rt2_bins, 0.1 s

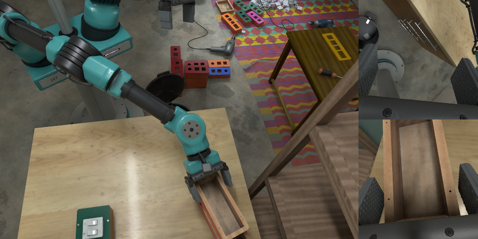R 963 48 957, 81 -14 -56, -17 -98 -1, 94. L 536 230 1169, 41 -23 -88, 20 -92 33, 94. Camera 1078 -166 1707, -41 31 -86, 58 81 2

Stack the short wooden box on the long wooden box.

0 125 129 139 127 125 128 1 128 128 128 128 128 128 0
